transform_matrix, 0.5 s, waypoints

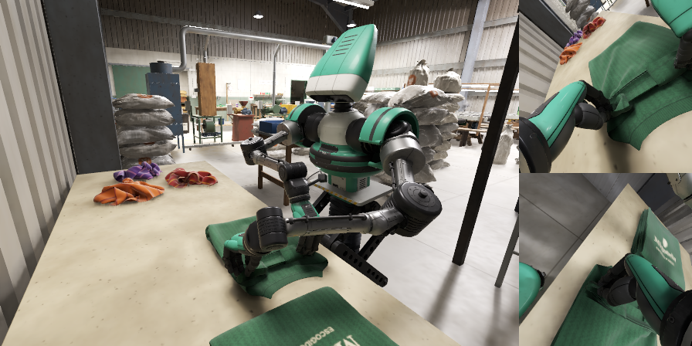R 365 225 858, 1 -13 -99, 0 99 -13, 0, tips 15 35 124, 22 48 125, 3 48 126, -13 47 121, -28 49 109. L 559 227 858, 0 -12 -99, 0 99 -12, 0, tips 13 -44 123, 23 -54 124, 4 -56 125, -13 -50 122, -28 -52 109. Base. Camera 791 702 1268, -46 -84 -29, -88 48 1
right matrix: -1.000 0.004 0.008 0.365 0.003 0.992 -0.128 0.225 -0.008 -0.128 -0.992 0.858; gripper: 0.000; thumb: 0.015 0.035 0.124; index: 0.022 0.048 0.125; middle: 0.003 0.048 0.126; ring: -0.013 0.047 0.121; little: -0.028 0.049 0.109
left matrix: -1.000 -0.003 0.002 0.559 -0.004 0.993 -0.121 0.227 -0.002 -0.121 -0.993 0.858; gripper: 0.000; thumb: 0.013 -0.044 0.123; index: 0.023 -0.054 0.124; middle: 0.004 -0.056 0.125; ring: -0.013 -0.050 0.122; little: -0.028 -0.052 0.109
base: 0.000 0.000 0.000

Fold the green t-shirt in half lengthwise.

right matrix: -1.000 0.004 0.011 0.365 0.003 0.996 -0.091 0.224 -0.011 -0.091 -0.996 0.854; thumb: 0.020 0.073 0.104; index: 0.018 0.026 0.113; middle: 0.005 0.036 0.119; little: -0.028 0.050 0.109
left matrix: -1.000 -0.004 -0.003 0.558 -0.004 0.996 -0.089 0.226 0.003 -0.089 -0.996 0.854; thumb: 0.020 -0.076 0.104; index: 0.020 -0.037 0.116; middle: 0.005 -0.044 0.120; ring: -0.013 -0.051 0.121
